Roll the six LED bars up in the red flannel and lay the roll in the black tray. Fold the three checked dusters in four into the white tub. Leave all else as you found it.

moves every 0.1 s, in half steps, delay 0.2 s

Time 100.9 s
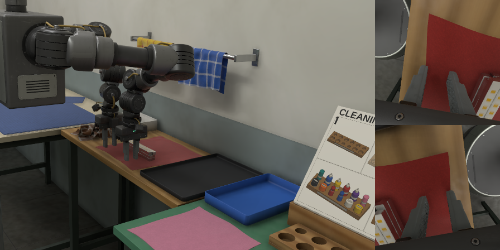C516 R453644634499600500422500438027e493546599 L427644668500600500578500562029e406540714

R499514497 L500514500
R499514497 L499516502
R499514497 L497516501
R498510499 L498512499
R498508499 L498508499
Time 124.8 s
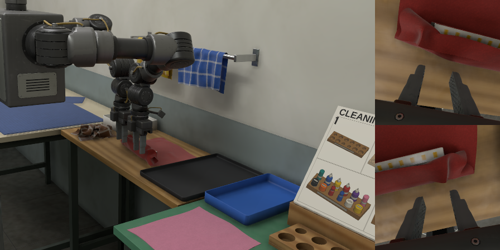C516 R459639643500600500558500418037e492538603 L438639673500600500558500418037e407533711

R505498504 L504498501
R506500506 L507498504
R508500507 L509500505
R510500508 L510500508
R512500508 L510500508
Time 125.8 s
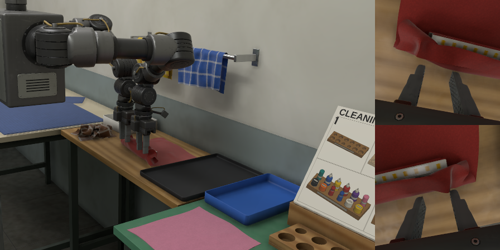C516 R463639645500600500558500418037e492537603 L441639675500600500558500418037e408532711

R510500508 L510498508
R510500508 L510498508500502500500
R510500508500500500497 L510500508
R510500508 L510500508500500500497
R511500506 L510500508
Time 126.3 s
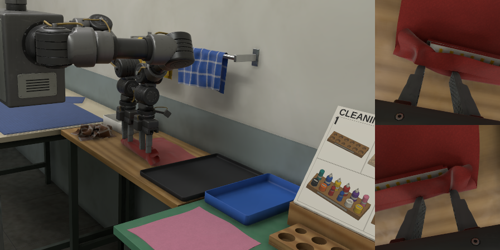C516 R465639647500600500558500418037e492537603 L444639677500600500557500418037e408532711

R510500508 L511500506
R510500508 L511500506
R510500508 L510500508
R510498508 L510500508
R510498508 L510500508
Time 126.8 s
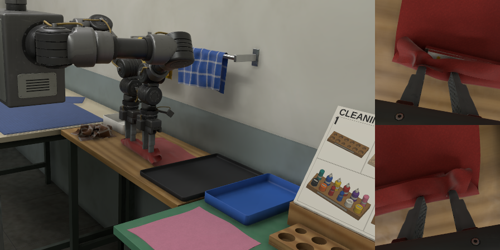C516 R468639649500600500558500418034e492537603 L447639679500600500558500418034e408533710

R510500508 L510500508
R511500506 L510500508
R510500508 L510500508
R512500508500502500500 L510500508
R510500508 L510500508
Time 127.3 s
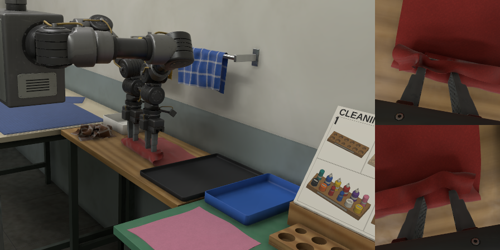C516 R470639650500600500558500418034e492537604 L449639680500600500558500418034e408533710

R510500508 L512500508
R510500508 L510500508
R510500508 L510500508
R510500508 L510498508
R510500508 L510498508
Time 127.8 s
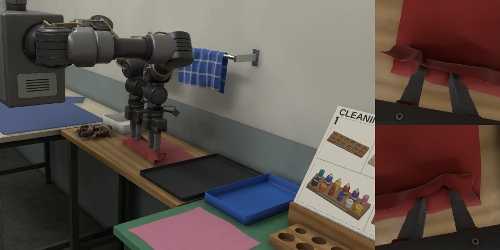C516 R473639652500600500557500418034e491537604 L452639682500600500558500418034e409533709

R510500508 L510500508
R510500508 L510500508
R510502508 L511502506
R511502506 L512502508
R511504506 L510504508
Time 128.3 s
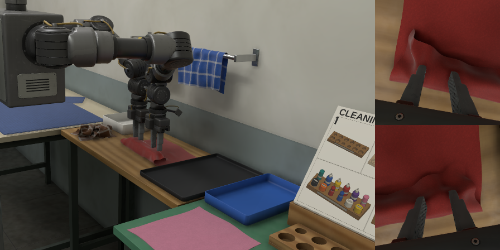C516 R475639654500600500557500418034e491537605 L454639684500600500558500418034e409534708

R511504506 L508504507
R508506507 L509506505
R508508507 L509508505
R508510507 L509508505
R507510504 L508508507
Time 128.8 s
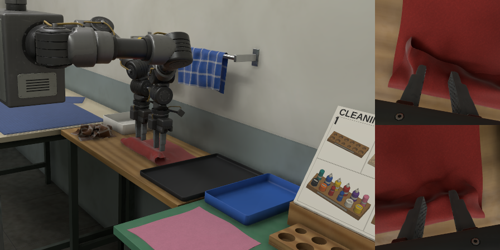C516 R478640656500600500557500418034e490538606 L456640686500600500558500418034e410535707

R507508504 L508508507
R505508504 L506508506
R503508503
R502504501 L502502501
hold
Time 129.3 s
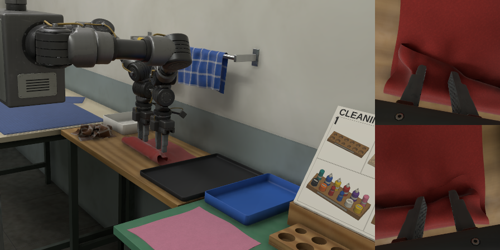C516 R479642657500600500557500418034e490540607 L458642687500600500558500418034e411537706

hold
hold
hold
hold
hold
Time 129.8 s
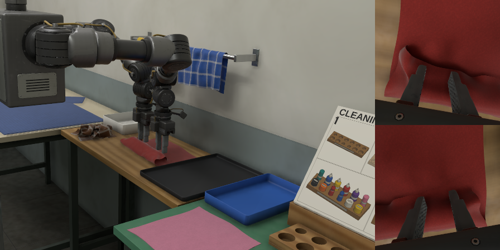C516 R480642657500600500557500418034e490540607 L459642687500600500558500418034e411537706

hold
hold
hold
hold
hold
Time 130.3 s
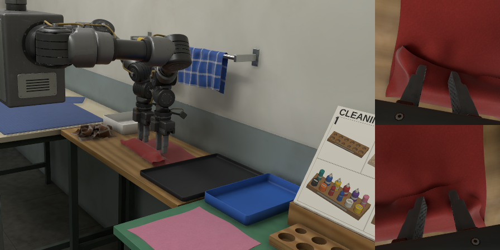C516 R480642657500600500557500418034e490540607 L459642687500600500558500418034e411537706

hold
hold
hold
hold
hold
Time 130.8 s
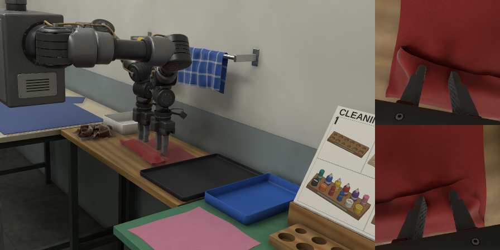C516 R480642657500600500557500418034e490540607 L459642687500600500558500418034e411537706

hold
hold
hold
hold
hold
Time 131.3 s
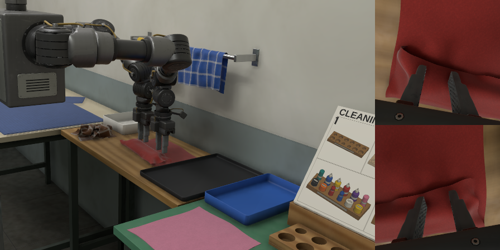C516 R480642657500600500557500418034e490540607 L459642687500600500558500418034e411537706

hold
hold
hold
hold
hold
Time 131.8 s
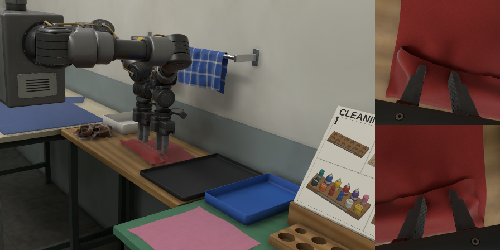C516 R480642657500600500557500418034e490540607 L459642687500600500558500418034e411537706

hold
hold
R504488501503498497503 L501488503501502496503
R508476502504498495506 L504476508504500493506
R515464505508498490500 L508464515506500489500
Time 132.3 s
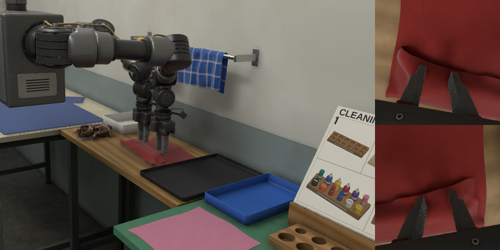C516 R480642657500600500557500418034e490539606 L459642687500600500558500418034e411537706

R519462506511498487507 L510462522508500488504
R529472509512500483500 L516472528511500485500
R534486511512500483503 L520488530512500483503
R542498512513500481500e503492490 L526498536513500481500
R548500514514500482503 L529500541513500479500
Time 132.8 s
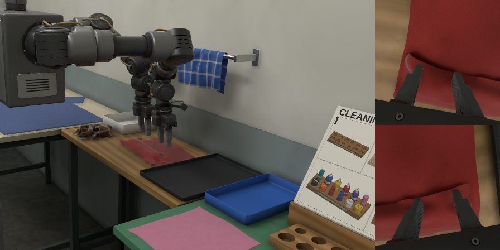C516 R484635658510599507558500419046e492534603 L461635692510599507557500418046e408531710

R549502516514500482500 L532502544515500480500e491514516
R553500517514500482503 L536500545515498480506e494516513
R553504517513500479500 L536504545514498482500e491524514
R549508516513500481500 L534506543513500481500e490528518
R548508515512500483500 L531508540512500483500
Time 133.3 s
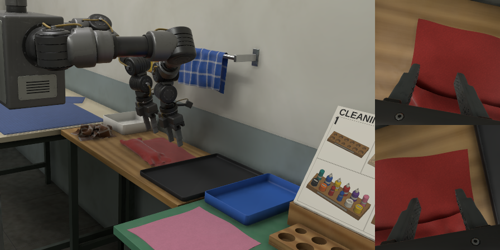C516 R496635662525595518558500419052e493534601 L469635702526595518558500418052e406534713

R542510514511500487500 L529510539509500486500
R536520512507500492500 L525520533507500492500
R532528511504500495503 L524528531
R523530507 L518530521
R515524505 L512524514
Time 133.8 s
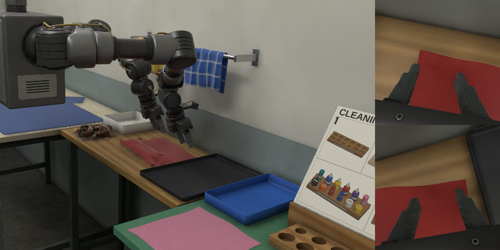C516 R506638666535590525558500419052e493539600 L476638711536590525558500418052e405540714

L506512508
R502504501 L501504503
hold
hold
hold
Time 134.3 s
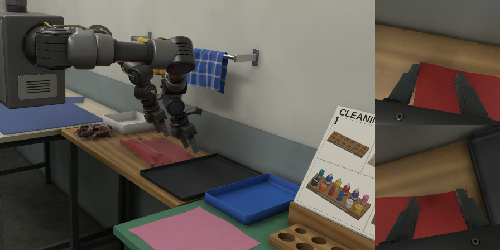C516 R509642667536590526558500419055e493541601 L478642714536590525558500418052e406543713

R501502498 L500504500
R501506496 L503506499
R504510493499502502500 L504510499
R507514492 L506514500e502520494
R509516490500504500500 L506516500e499528497
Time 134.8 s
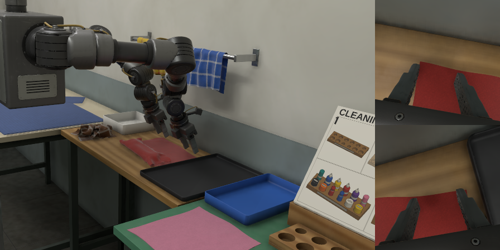C516 R509643666536590526558500419055e493542600 L478643713536590525558500418052e406544713

R507516492 L506516500
R504512493500502500500 L506512502
R503508497500502500500 L504508501
hold
R500502500
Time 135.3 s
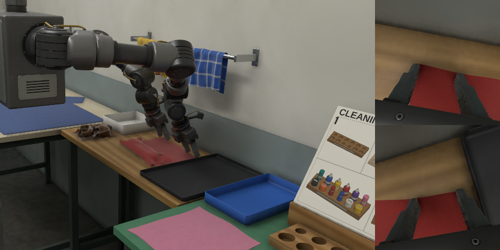C516 R511646664536590525556500417055e493544599 L480646714536590525558500418052e406549712

hold
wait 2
L500502500
R500504500 L500504500
R500506500 L500508500
R500508500 L500508500
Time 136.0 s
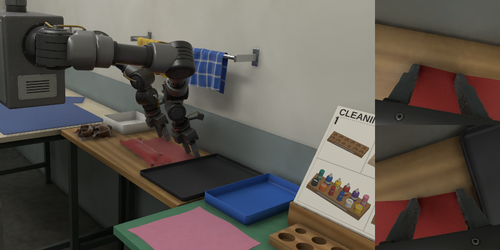C516 R511647664536590525556500417055e493545600 L480647714536590525558500418052e406549711

R500508500499500502497 L500510500
R500508500499500502496
R500508500499500502509
R500508500500500500490 L500508500
R500510500500500500494 L500508500497500501496
